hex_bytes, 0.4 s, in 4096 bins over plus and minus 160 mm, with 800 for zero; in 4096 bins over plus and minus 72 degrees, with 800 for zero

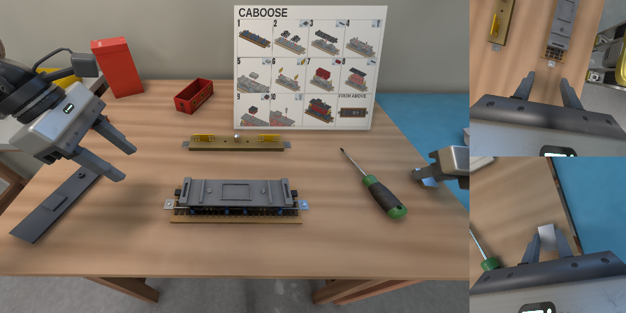R 443 369 272, 6 92 40, 99 0 -14, 30. L -194 260 224, 44 90 1, 2 0 -100, 51. Base. Head 0 48. Camera 387, 0 74 67, 100 0 0

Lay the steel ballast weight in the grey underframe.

87173D67B82A7FF7A5C178008008008008008008A6800800800800800
